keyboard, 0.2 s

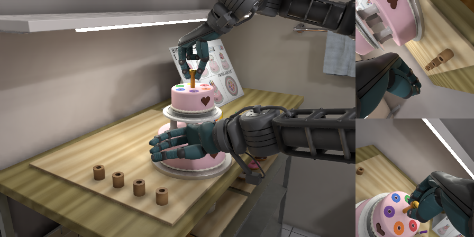R 39 171 811, 0 99 16, -87 -8 48, 7, tips 16 32 124, 24 55 126, 7 52 126, -10 40 64. L -40 295 584, -96 23 -14, 8 -25 -97, 0, tips 14 -42 124, 22 -51 126, 4 -51 125, -13 -51 122. Base. Camera 1288, 0 34 94, 100 0 0

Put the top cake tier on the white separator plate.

R> f2 s1 q1 x7
